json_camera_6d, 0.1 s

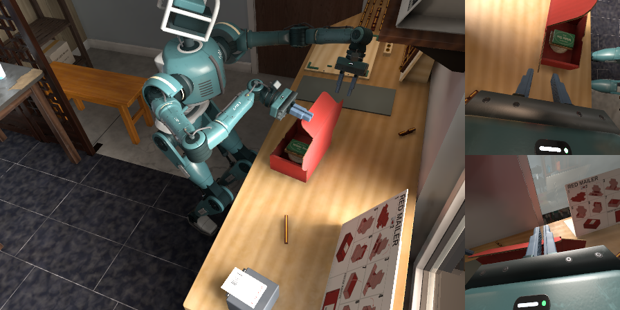R 255 -130 1267, 84 47 -27, -54 65 -54, 6. L 426 -244 1445, -22 92 32, -83 -35 43, 36. Base. Camera 1145, -10 -68 -73
{"right": {"position": [0.255, -0.130, 1.267], "rotation": [0.082, -0.598, -0.798, -0.538, 0.647, -0.540], "gripper": 0.006}, "left": {"position": [0.426, -0.244, 1.445], "rotation": [-0.511, 0.171, -0.843, -0.830, -0.354, 0.431], "gripper": 0.036}, "base": [0.000, 0.000, 0.000]}

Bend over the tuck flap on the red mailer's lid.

{"right": {"position": [0.243, -0.119, 1.243], "rotation": [0.218, -0.575, -0.789, -0.369, 0.700, -0.612], "gripper": 0.036}, "left": {"position": [0.426, -0.244, 1.446], "rotation": [-0.511, 0.170, -0.843, -0.830, -0.354, 0.432], "gripper": 0.036}, "base": [0.000, 0.000, 0.000]}
